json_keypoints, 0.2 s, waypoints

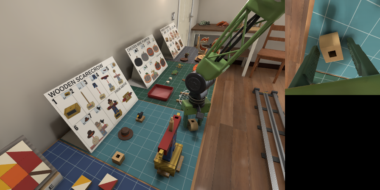R 789 -251 22, 0 0 -100, 82 58 0, 60. Camera 739 304 555, 40 -72 -56, -89 -46 -5
{"arm": {"points": [789.5, -251.9, 142.5, 756.5, -274.5, 22.4, 822.0, -228.4, 22.5]}}

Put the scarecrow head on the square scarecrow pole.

{"arm": {"points": [789.2, -251.7, 140.2, 756.4, -274.3, 20.1, 821.8, -228.2, 20.2]}}
